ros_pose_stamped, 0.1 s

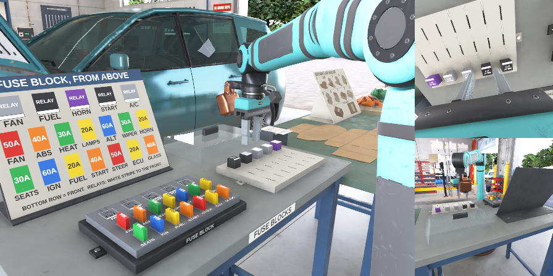R 490 -438 89, 0 1 -100, 19 98 1, 42. Camera 123 389 354, 51 -81 -28, -85 -53 1
pose: {position: {x: 0.4899, y: -0.4380, z: 0.0894}, orientation: {x: -0.093, y: -0.996, z: -0.004, w: 0.001}}
gripper: {position: 0.0416}

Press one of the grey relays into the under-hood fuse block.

pose: {position: {x: 0.4910, y: -0.4819, z: 0.0787}, orientation: {x: -0.093, y: -0.996, z: 0.000, w: 0.001}}
